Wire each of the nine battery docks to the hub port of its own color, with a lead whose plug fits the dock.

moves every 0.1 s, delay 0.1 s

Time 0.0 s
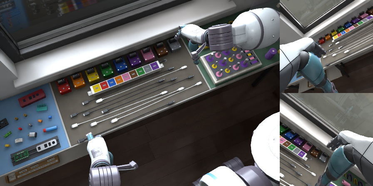C568 R556750404500600500453500588119t521486652i530630654m506630655e676723413 L469763292500600499547499412119t521514652i530370654m506370654e479786187

hold
B500501500
B501504499
B502508499
B503512498
B504516497
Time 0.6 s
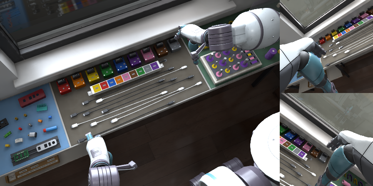C568 R555750404500600500453500588119t521486652i530630654m506630655e675723412 L468763292500600499547499412119t521514652i530370654m506370654e477786186

B505520496
B505523496
B506526496
B507529495
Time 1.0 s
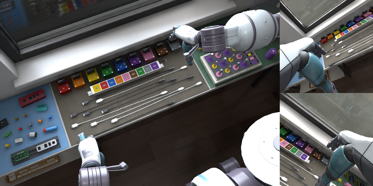C568 R548750402500600500454500589119t521486652i530630654m506630655e669723410 L460763292500600499546499411119t521514652i530370654m506370654e468786186

B508531495
B508533494
B508535494
B509537494
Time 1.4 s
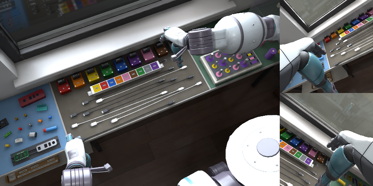C568 R537750400500600500455500589119t521486652i530630654m506630655e658723406 L448763291500600499545499411119t521514652i530370654m506370654e454786185

B509538494
B509539493
B509539493
B509539493
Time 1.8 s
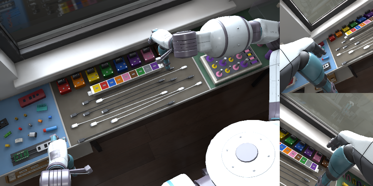C568 R524750398500600500457500590119t521486652i530630654m506630655e645723401 L432763290500600499543499410119t521514652i530370654m506370654e437786184

B509538494
B509537494
B509536494
B508534494
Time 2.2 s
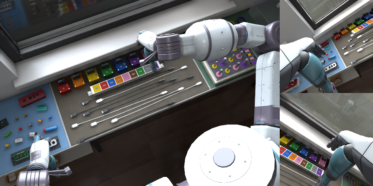C568 R510750396501600500459500591119t521486652i530630654m506630655e631723397 L417763290500600499542499409119t521514652i530370654m506370654e419786184

B508532494
B507529495
B506526495
B505523496
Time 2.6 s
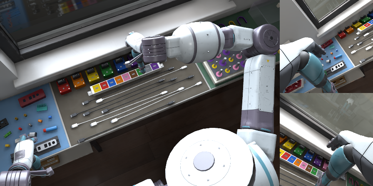C568 R499750394501600500460500592119t521486652i530630654m506630655e620723393 L403763290500600499540499408119t521514652i530370654m506370654e404786184

B505520497
B504516498
B503512498
B502509498
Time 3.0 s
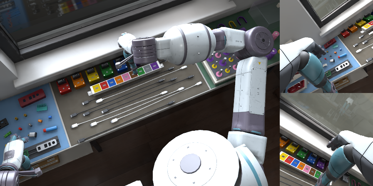C568 R492750393501600500461500592119t521486652i530630654m506630655e613723391 L395763290500600499539499408119t521514652i530370654m506370654e395786184

hold
hold
hold
hold
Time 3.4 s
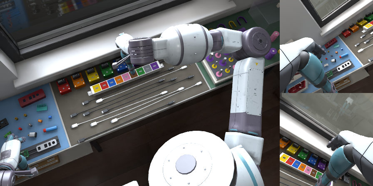C568 R490750393501600500461500592119t521486652i530630654m506630655e611723390 L393763290500600499539499408119t521514652i530370654m506370654e393786184

hold
hold
hold
R500497500e497503501 L500497500
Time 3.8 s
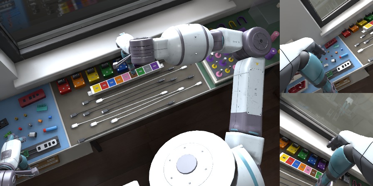C568 R490750393501600500461500592119t521486652i530630654m506630655e611723390 L393763290500600499539499408119t521514652i530370654m506370654e393786184

R501493500e496507502 L501493500e500496502
R500488500e495506502 L500489500e500492502
R500484499e495500501 L500485500e500487501
R500481499e495497500 L500481499e500483500
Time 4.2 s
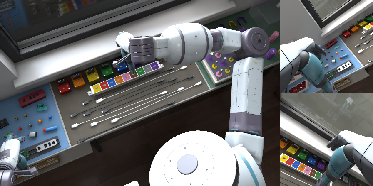C568 R490747393500600500461500592119t521486652i530630654m506630655e610725391 L393760290500600499539499408119t521514652i530370654m506370654e393784185

R500477500501500500500e495492499 L500477499e500479500
R500474500e495490499 L501474500e499476501
R500471500e494488499 L501471500e497473502
R500473500e495487499 L500472500501500500500e498474501
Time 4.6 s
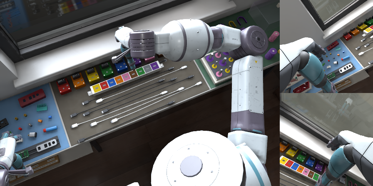C568 R490737393500600501461499592119t521486652i530630654m506630655e607722391 L393751290500600499539499408119t521514652i530370654m506370654e392774185

R500477500e496487498 L500476500e499478500
R500480500e497487498 L500480500e500481500
R500479500e498486498 L500480500e500480501
R500478500e497485498 L499478500e499479501
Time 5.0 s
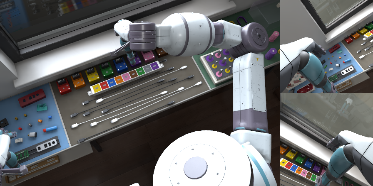C568 R490727393500600501461499592119t521486652i530630654m506630655e606716390 L394740290500600500539500408119t521514652i530370654m506370654e391764185

R500481500e498486498 L500481500e500481501
R500480500e498485498 L500480500e500480500
R500479500e498485498 L500479500e500480500
R500479500e499484497 L500479500e500480500
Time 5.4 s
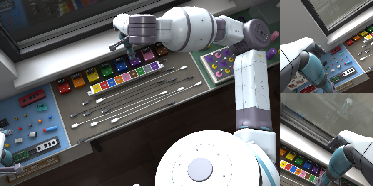C568 R490718393500600501461499592119t521486652i530630654m506630655e605710389 L393731290500600500539500408119t521514652i530370654m506370654e391756186

R500479499e499483497 L501479500e500479500
R500477499e499483497 L500478500e500479499
R500477500501500500500e498483497 L500478499e500478499
R500480500e500484496 L500480500500500501500e501481499
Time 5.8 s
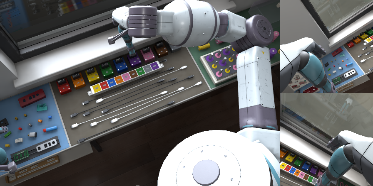C568 R490708392500600501461499592119t521486652i530630654m506630655e604702388 L393721290500600500539500408119t521514652i530370654m506370654e391746186

R500478499e500482495 L500478500e501479499
R500476500e500480495 L500476500e501477498
R500477500e501480494 L500477499e502477497
R500478499e501481493 L500478499501500500500e502478497
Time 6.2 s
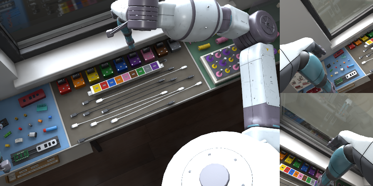C568 R490698392500600502461498592119t521486652i530630654m506630655e603694386 L393712290499600500539501408119t521514652i530370654m506370654e391737185

R500476499e501480493 L500477500e502477497
R500478500e501482492 L500478500e501477497
R500480500e501483491 L500480500e502477497
R500481500e501483490 L501480500e502477496
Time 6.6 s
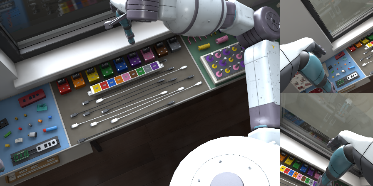C568 R491688392500600502461498592119t521486652i530630654m506630655e603686383 L393702290499600501539501408119t521514652i530370654m506370654e392727184

R500482500e501484489 L500481500e502476495
R500485500e501488488 L500484500500500500500e503477495
R500489501e502489486 L500488500499500500500e504480494
R499494502499500500500e502494488 L500492501e503484495
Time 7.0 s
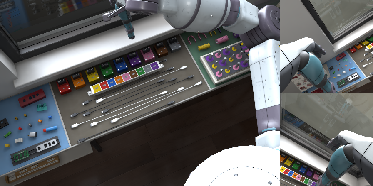C568 R491681392500600502461499592119t521486652i530630654m506630655e603679378 L394694290499600501539501408119t521514652i530370654m506370654e393716182

R499501502e498503493 L499497502e502491497
R499507503e496511498 L499503502499500499500
hold
R500496500
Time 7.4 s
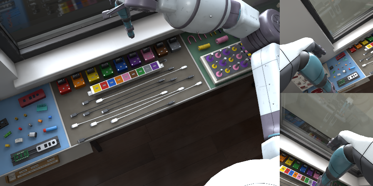C568 R490681393501600500461500592119t521486652i530630654m506630655e603680375 L393694290500600499539499408119t521514652i530370654m506370654e394712180

R501496498500500500500
R501497498
hold
Li498500500m500512500
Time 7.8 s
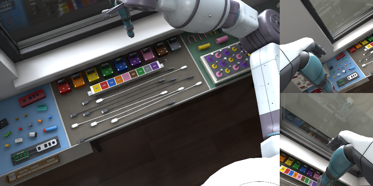C568 R490681393501600500461500592119t521486652i530630654m506630655e603680375 L393693290500600499539499408119t521514652i530370654m506370654e394712180

Li495500500m500542491
Li493500499m501567464
Li494500499m503559446
Lm501531455
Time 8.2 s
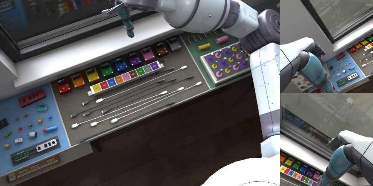C568 R490681393501600500461500592119t521486652i530630654m506630655e603680375 L393693291500600499539499408100t521514652i525371653m507414643e394712180

Lm500507476
Lm501502489
hold
hold
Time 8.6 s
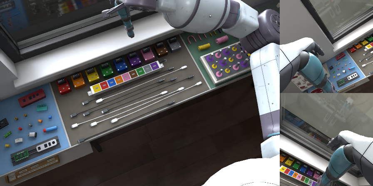C568 R490680393501600500461500592119t521486652i530630654m506630655e603680375 L393693290500600499539499408086t521514652i522371653m508444596e394712180

hold
L499502501
L497510504499499501500
L494521508498498502500
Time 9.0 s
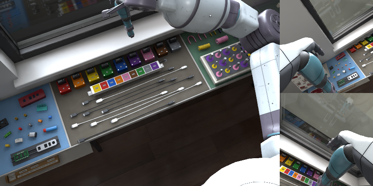C568 R490680393501600500461500592119t521486652i530630654m506630655e603680375 L393694291500600499539499408085t521514652i522371653m509446593e394712180

L492532512497498503500
L489543514495497504500
L488554515494497505500
L488564514494498507500e505507492
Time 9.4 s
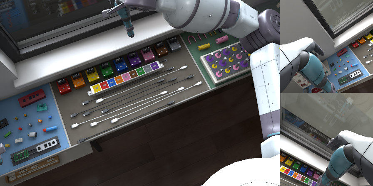C568 R490680393501600500461500592119t521486652i530630654m506630655e603680375 L389709295495600492542495410085t521514652i522371653m509446593e395713179

L489572511494500509500e506508490
L492574508494502511500e506508489
L495573507496504513500e507508489
L498564508499508515500e507505487
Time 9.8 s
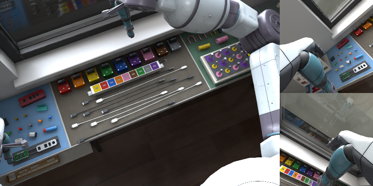C568 R490681393501600500461500592119t521486652i530630654m506630655e602680375 L384740299482597483543492410085t521514652i522371653m509446593e397716176

L502554509502512517500e507503485
L508543511504516518500e506500485
L514531514506520518500e506499485
L520523515507522517500e506498485
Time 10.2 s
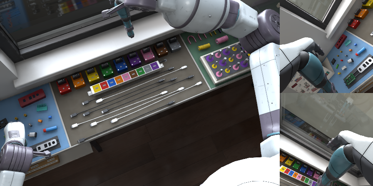C568 R490680393501600500461500592119t521486652i530630654m506630655e602680375 L385761304457590491525503403085t521514652i522371653m509446593e399716171

L526521513507524515500e506497485
L532516512507524514500e504494486
L536515509506524512500e504495488
L538512507505523510500e503495489
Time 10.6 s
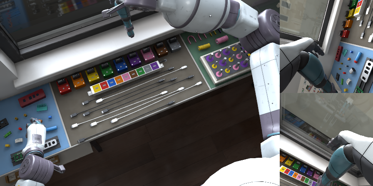C568 R490680393501600500461500592119t521486652i530630654m506630655e603680375 L396769310440578517490513401085t521514652i522371653m509446593e401714165

L537510504504521509500e502494491
L535510501504518507500e502494493
L530508500503516505500
L524505499502512503500
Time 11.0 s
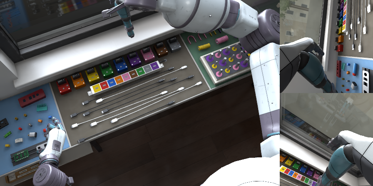C568 R490680393501600500461500592119t521486652i530630654m506630655e602680375 L411772312438569539461516409085t521514652i522371653m509446593e402713162

L516505498501508502500
L508502499
L502500501500502500500
L500500501
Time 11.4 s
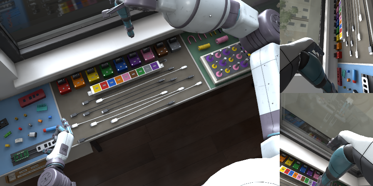C568 R490680393501600500461500592119t521486652i530630654m506630655e603680375 L417774312441566546451516414085t521514652i522371653m509446593e403712160

hold
hold
hold
Ri498500500m500488500
Ri495500500m500458491
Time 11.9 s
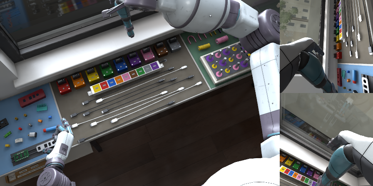C568 R490680393501600500461500592119t521486652i530630654m506630655e603680375 L417774312441567546451516414085t521514652i522371653m509446593e402712160

Ri493500499m501433464
Ri494500499m503441446
Rm501469455
Rm501491478
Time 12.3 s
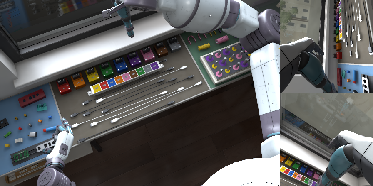C568 R490680393501600500461500592087t521486652i523629653m507558611e603680375 L417774312441567546451516414085t521514652i522371653m509446593e402712160

Rm501497491
Rm500499493
hold
R499504498t500503501i500489502e502498500 Lt500497501i500511502
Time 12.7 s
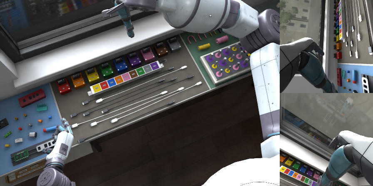C568 R490680393501600500461500592085t521486652i522629653m508554594e603680375 L417774312441567546451516414085t521514652i522371653m509446593e402712160

R497512493t500507501i500486502e507494500 Lt500493501i500514502
R495523488t500510501i500485501e507499500 Lt500490501i500515501
R494532484500500501500t500510500i500488500e504511500 Lt500490500i500512500
R492539482t500510500i500489500e500521500 Lt500490500i500511500
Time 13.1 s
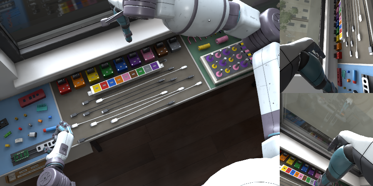C568 R489687389501600501461500592068t522495653i522613654m508554593e604678375 L417774312441567546451516414068t522505653i522386654m509446593e402712160

R491541481t500510500i500490495e498523500 Lt500490500i500511500
R491541480t500511500i501490490e497522499 Lt500489500i500511500
R491542479499500501500t500510499i502490485e497523498 L500500500t500489500i500511500
R491541479t500510494i502491486 Lt500489500i500510500
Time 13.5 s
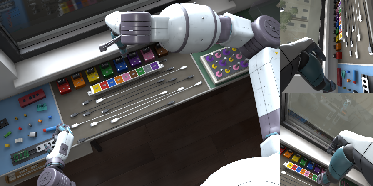C568 R485705381500600500461499592048t522508653i523599647m508554593e604688375 L417774312441567546451516414049t522492653i522400654m509446593e402711160

R491542479t502511486i502491491 Lt500489500i501510500
R491542479t502511481i501491496 Lt500489500i501511500
R491542479t501509486i501491499 Lt500490500i501510500
R491541480499500501500t500508493i501490500e495522496 Lt500490500i500504500
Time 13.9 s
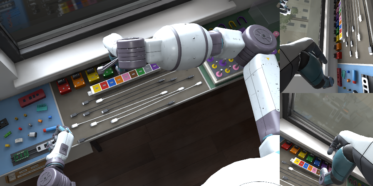C568 R481723372499600500461500592027t524522637i525587635m508554593e601698373 L417774312441567546451516414029t522479653i523414654m509446593e402712160

R491541480t500509498i500495500e495521495 Lt500490500i500503500
R492541480t501508500i501495500e494522494 Lt500501500i499500500
R491542479t501506500i501496500e493524494 Lt500493498i501511498m500500498
R491542479t500507500e492525493 Lt500499500i500500501m500499500
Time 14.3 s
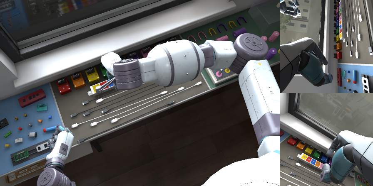C568 R477740364498600499461500592014t524532633i526579635m508554593e599708371 L417774312441567546451516414020t521472653i523417655m509446593e402712160

R491541480500500501500t500501500i500499500e493525493 Lt500496500i500499500
R491541480t500503498i501494497m500500499e493524492 Lt500498501m500500501
R491543479t500498500i499500500m500501500e492524491 Lt500494499i501507498m500500499
R491541479t500502500e492523490 Lt501483496i502518495m500501496
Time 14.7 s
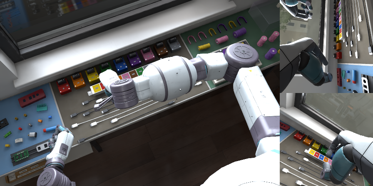C568 R473759355497600499461500592007t524536633i527574634m508554592e595718368 L417774312441567546451516414015t522467653i523419654m509445593e402712160

R492541479499499501500t500501500i500500501m500500501e492524490 Lt500499500i500499500m499500500
R491542479t501509497i502492497m500500498e493525489 Li499492502m500500501
R492542480t500501500i500501500m500500501e491524488 Lt499508502
R491539480t500501500i500502500m500500501e491522487 L500499500501500501500m500500501
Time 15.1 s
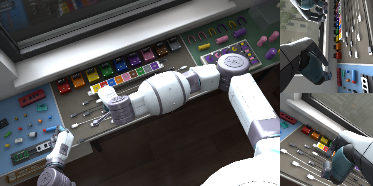C568 R469777346497600498460500592002t525541632i528571634m508554592e591729364 L417774312441567546451516414010t522463653i524421654m508446592e402712160

R491542479500500501500t499499502i498505502e492527485
R491542480i499502501e493532481
R492541480500500501500e493530481
R493540483e495523484
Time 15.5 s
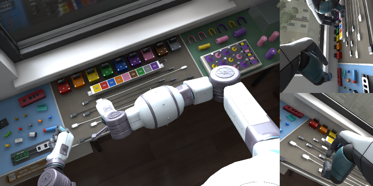C568 R466794337496600498460500592005t524540633i526576635m508554593e587740357 L417774312441566546451516414013t521465653i523419655m508446593e403713160

R495539488e496518487
R497533493e499514490
R499526497e501511493
R500515499e502506496
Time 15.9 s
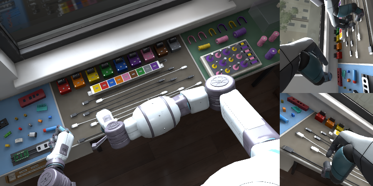C568 R463810333496600498460500592005t524540634i526576635m508554593e585749351 L417774312441566546451516414013t521465653i523419655m508446593e403713160

R500507499
hold
L500500500
hold
R502504500
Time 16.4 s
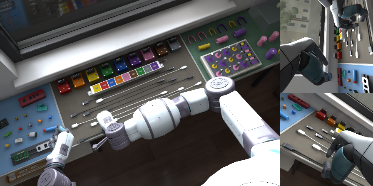C568 R463813333495600498460500592005t524540634i526576635m508554593e585750350 L417774312441566546451516414013t521465653i523419655m508446593e403713160

R504512501500501500500
R506516499500502500500
R505513497
R504510496
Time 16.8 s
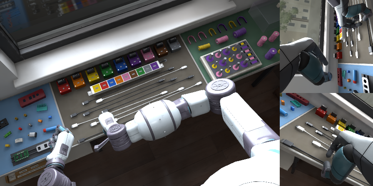C568 R465817332495600498462500592005t524540634i526576635m508554593e587752348 L417774312441566546451516414013t521465653i523419655m508446593e403712160

R503507496e502502499
R502505496e501501500
hold
R500501499
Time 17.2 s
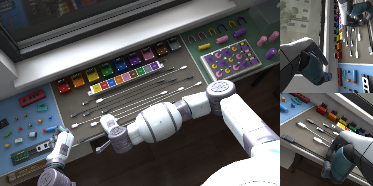C568 R466820331495600499462499592005t524540634i526576635m508554593e588754347 L417774312441566546451516414013t521465653i523419655m508446593e403712160

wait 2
R500501500
R500503500
R500504500
R500500500
hold
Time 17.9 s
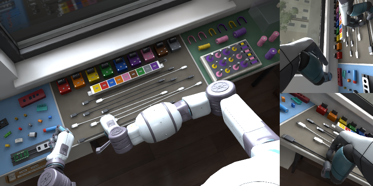C568 R466820331495600499462499592004t524540634i527576634m508554593e588754347 L417774312441566546451516414013t521465653i523419655m508446593e403712160

R500500500i500501501
hold
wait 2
R501500499t500502500i500499501
Rt500505500i500495500
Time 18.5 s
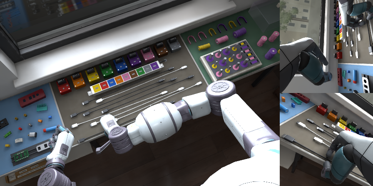C568 R466820331495600499462499592005t524540634i527576635m508554593e588754347 L417774312441566546451516414013t521465653i523419655m508446593e403712160

R501501499t500505500
R500501499t500504500i501494500
R500500498t500503500i501495500
Rt500503500i501495500
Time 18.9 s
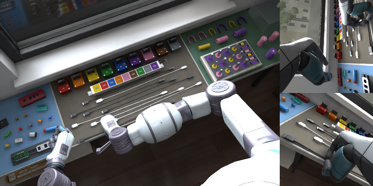C568 R467820330495600499462499592000t524545634i527570636m508554593e588754347 L417774312441566546451516414013t521465653i523419655m508446593e403712160

Rt500504500i500495500
Rt500504500i500495500
Rt500504500i500495499
Rt500505499
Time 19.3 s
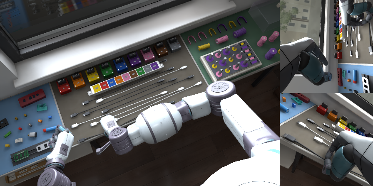C568 R466820330495600499462499592000t524549634i528565636m508554593e588754347 L417774312441566546451516414013t521465653i523419655m508446593e403712160

Rt500501499i500499499
R501499500t501505497i501495497m500500498
R501495500t501509495i502491495m500499496
R504486502t502512493i503489493
